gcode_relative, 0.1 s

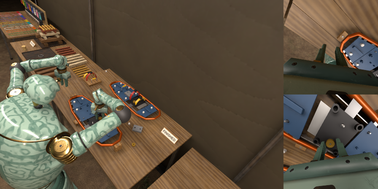R 472 -35 876, 0 0 -100, -64 77 0, 33. L 453 370 953, 0 1 -100, 34 -94 -1, 29. Base. Camera -77 -744 1829, 64 45 -62, 65 -75 12

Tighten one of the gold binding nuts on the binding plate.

T1 G91 G1 X0.4 Y0.0 Z0.4
